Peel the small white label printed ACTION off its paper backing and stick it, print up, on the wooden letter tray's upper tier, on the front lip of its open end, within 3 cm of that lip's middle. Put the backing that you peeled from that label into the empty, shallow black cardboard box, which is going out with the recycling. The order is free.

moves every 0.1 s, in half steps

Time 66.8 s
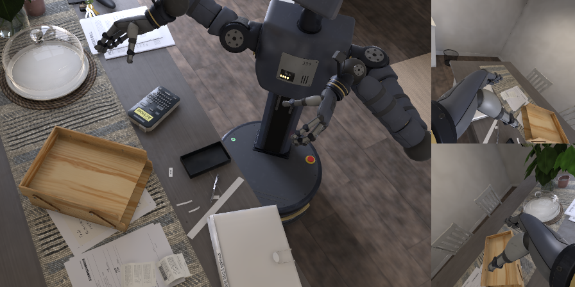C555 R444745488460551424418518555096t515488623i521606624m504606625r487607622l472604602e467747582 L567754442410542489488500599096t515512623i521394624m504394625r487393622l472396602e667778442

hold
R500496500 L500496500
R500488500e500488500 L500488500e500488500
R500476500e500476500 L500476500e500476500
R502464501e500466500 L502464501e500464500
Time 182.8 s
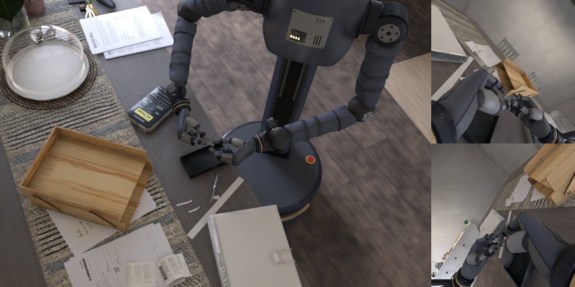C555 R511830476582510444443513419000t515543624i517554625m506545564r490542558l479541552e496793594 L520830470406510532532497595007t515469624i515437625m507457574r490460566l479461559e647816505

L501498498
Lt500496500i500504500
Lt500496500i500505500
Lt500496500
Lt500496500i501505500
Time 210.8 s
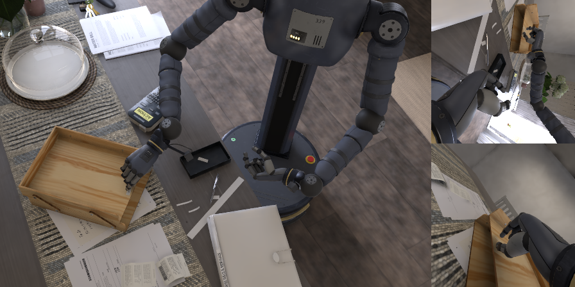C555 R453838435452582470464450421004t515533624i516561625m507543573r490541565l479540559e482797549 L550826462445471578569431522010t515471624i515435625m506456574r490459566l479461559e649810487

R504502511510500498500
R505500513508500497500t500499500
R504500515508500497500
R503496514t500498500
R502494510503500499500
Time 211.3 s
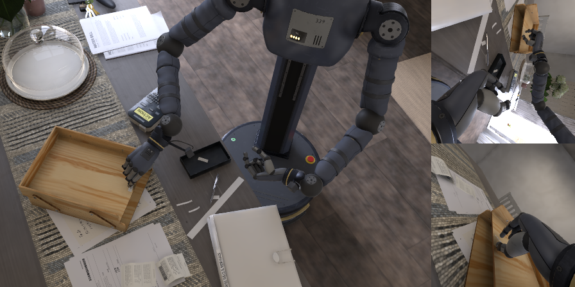C555 R454838439453585477463457418004t515533624i516561625m507543574r490540566l478539560e480795550 L550826462445471578569431522010t515471624i515435625m506456574r490460566l479461559e649810487

R502494505
hold
hold
Rt500500501
hold
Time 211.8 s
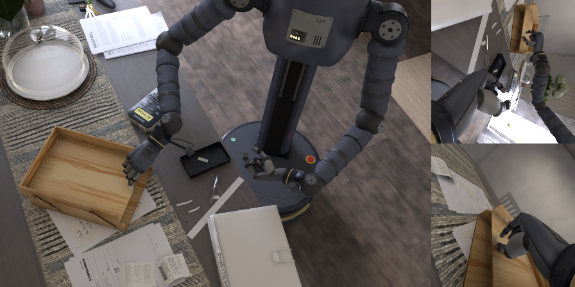C555 R455837439454586477463457418005t515532624i516561625m507543574r490540566l478539560e479795551 L550826462445471578569431522010t515471624i515435625m506456574r490459566l479461559e649810487

R500500496502500501500
R498502490504500500500t500501500
R497504488512500497500e489488475
R496504485520500494500
R496502485526500492500
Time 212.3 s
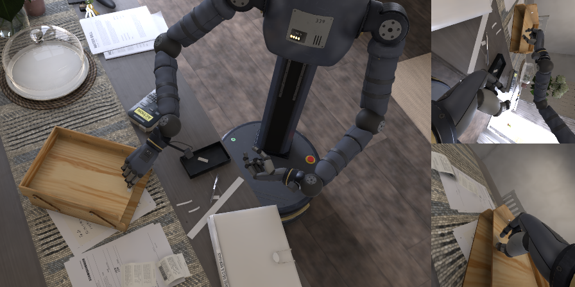C555 R454838438455587482462463415005t515533625i516561625m507543574r490540566l478539560e477793546 L550826462445471578569431522010t515471624i515435625m506456574r490460566l479461559e649810487

R497504488530500491500t500500499
R498502490530500491500
R499502493527500492500
R498502495522500494500
R499502497518500495500
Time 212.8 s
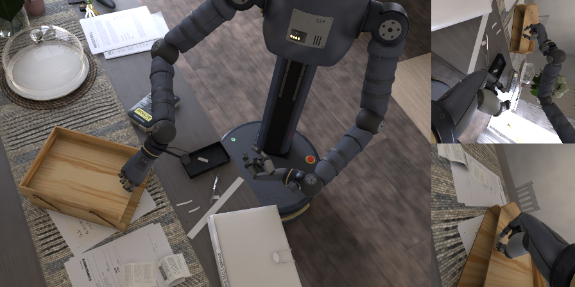C555 R454839436462592507460491409005t515533624i516561625m507543574r490540566l478539560e476789535 L550826462445471578569431522010t515471624i515435625m506456574r490459566l479461559e649810487

R501500498511500496500
R500500500
hold
hold
R499502502507500499500t500494501i499506500
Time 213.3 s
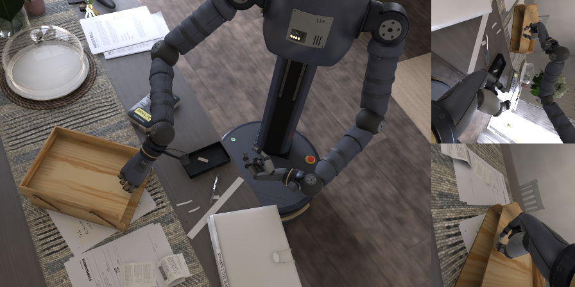C555 R454839436463592511460496408005t515532624i515561625m507543574r490540566l478539560e476788533 L550826462445471578569431522010t515471624i515435625m506456574r490459566l479461559e649810487

R501504503514500497500
R504502502515500496500t500494500i499506500
R503500503512500497500t500498500i500502500
R501500503508500497500t500500499
R500502500505500498500t500501500i500499500
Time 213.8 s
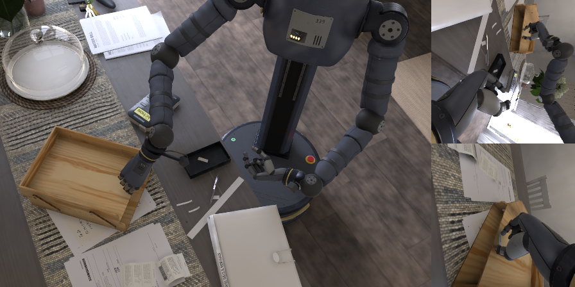C555 R454840437466592521460507409014t515526624i515568626m507543574r490540566l478539560e476787529 L550826462445471578569431522010t515471624i515435625m506456574r490460566l479461559e649810487

R500502500505500498500 L500500500
Rt500501500i500498500
hold
R501502503500500500500
hold
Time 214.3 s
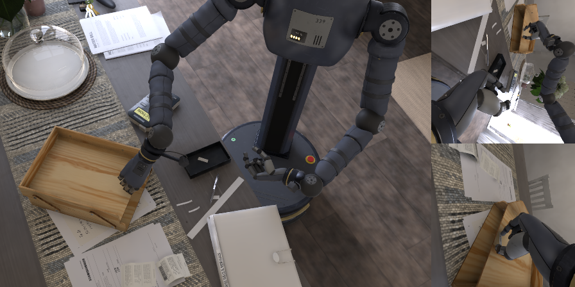C555 R454839437467591523460509409013t515528624i515567626m507543574r490540566l478539560e477787528 L550826462445471578569431522010t515471624i515435625m506456574r490459566l479461559e649810486

hold
R499500502490500502500t500504500i501493500
R500496504481500505500
R501496507474500508500t500504500i501495500
R499496506470500509500t501504499i501494498
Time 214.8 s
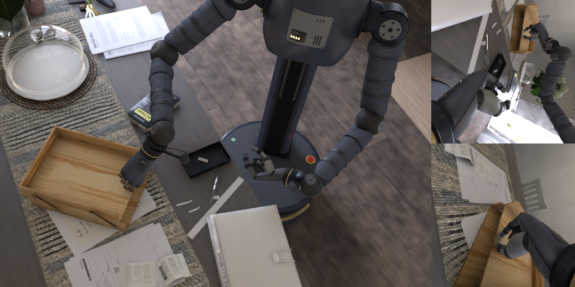C555 R454839437463592512460496408006t515531624i516561626m507543574r490540566l478539560e476788534 L550826462445471578569431522010t515471624i515435625m506456574r490459566l479461559e649810486

R499496506473500506500t500507499i501492498m500500497r500500498l501501498
R500498504481500505500t500503499i500496499r500500497e495502531
R501500503489500504500m500500497r500500497l501500497
R501502503497500501500t500501500i500499500m500500497r500500497l500500498
R500502500512500497500r500501498l500500498
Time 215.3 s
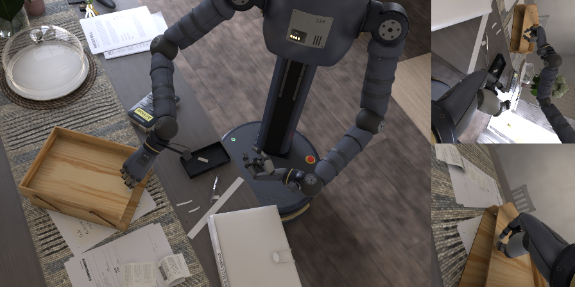C555 R454839438460591499461481410000t515535623i516556625m507543570r490540562l479539556e475790540 L550826462445471578569431522010t515471624i515435625m506456574r490459566l479461559e649810486

R497502497525500493500
R499504493533500490500t500503499i500497499
R499506493537500490500
R500510496540500489500
R499514497538500488500t500505499r500501499l500501499
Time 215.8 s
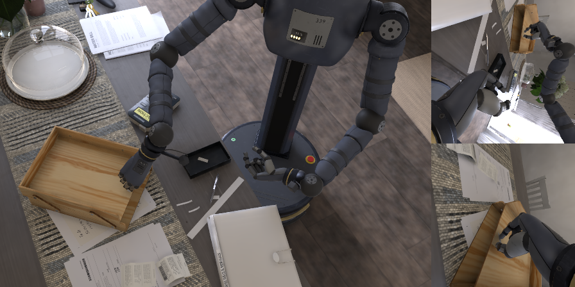C555 R454838437466591524460510409003t516532624i516557625m507543569r490541561l479540555e476786528 L550826462445471578569431522010t515471624i515435625m506456574r490459566l479461559e649810486

R500516500538500488500t500507499i501495499m500501499
R498512499533500490500m500501498r499501498
R500504500520500494500t500504499i500497499m500501498l500500499
R502502501t500504499i500497500m500500497r500501498l500500498
hold
